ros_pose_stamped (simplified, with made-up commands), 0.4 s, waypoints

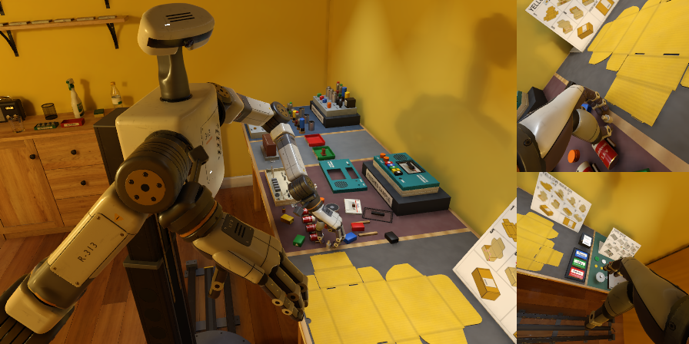R 326 -502 491, 0 0 -100, 100 0 0, 96, tips 15 -12 123, 21 106 124, 4 106 125, -13 107 122, -28 104 102. L 447 195 25, 0 0 -100, -98 22 0, 26, tips 15 -26 124, 24 -68 126, 6 -67 125, -10 -40 66, -21 -39 60. Base. Camera 408 -871 891, -16 86 -48, 99 16 -5
right_pose: {position: {x: 0.3263, y: -0.5020, z: 0.4912}, orientation: {x: 0.707, y: 0.707, z: 0.000, w: 0.000}}
right_gripper: {position: 0.0960}
right_thumb: {thumb_x: 0.0149, thumb_y: -0.0120, thumb_z: 0.1231}
right_index: {index_x: 0.0211, index_y: 0.1056, index_z: 0.1242}
right_middle: {middle_x: 0.0039, middle_y: 0.1063, middle_z: 0.1253}
right_ring: {ring_x: -0.0126, ring_y: 0.1067, ring_z: 0.1216}
right_little: {little_x: -0.0281, little_y: 0.1044, little_z: 0.1022}
left_pose: {position: {x: 0.4469, y: 0.1946, z: 0.0246}, orientation: {x: -0.624, y: 0.781, z: 0.001, w: 0.000}}
left_gripper: {position: 0.0264}
left_thumb: {thumb_x: 0.0150, thumb_y: -0.0261, thumb_z: 0.1242}
left_index: {index_x: 0.0235, index_y: -0.0679, index_z: 0.1256}
left_middle: {middle_x: 0.0058, middle_y: -0.0673, middle_z: 0.1251}
left_ring: {ring_x: -0.0098, ring_y: -0.0400, ring_z: 0.0663}
left_little: {little_x: -0.0215, little_y: -0.0392, little_z: 0.0596}
base: {forward: 0.0000, left: 0.0000, turn_left: 0.000}

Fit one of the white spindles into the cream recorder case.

right_pose: {position: {x: 0.3262, y: -0.5020, z: 0.4912}, orientation: {x: 0.707, y: 0.707, z: 0.000, w: 0.000}}
left_pose: {position: {x: 0.4472, y: 0.1945, z: 0.0181}, orientation: {x: -0.624, y: 0.781, z: 0.001, w: 0.000}}
left_gripper: {position: 0.0155}
left_thumb: {thumb_x: 0.0149, thumb_y: -0.0311, thumb_z: 0.1242}
left_index: {index_x: 0.0235, index_y: -0.0619, index_z: 0.1256}
left_middle: {middle_x: 0.0058, middle_y: -0.0623, middle_z: 0.1251}
left_ring: {ring_x: -0.0099, ring_y: -0.0400, ring_z: 0.0665}
left_little: {little_x: -0.0209, little_y: -0.0392, little_z: 0.0598}
base: {forward: 0.0000, left: -0.0001, turn_left: 0.000}
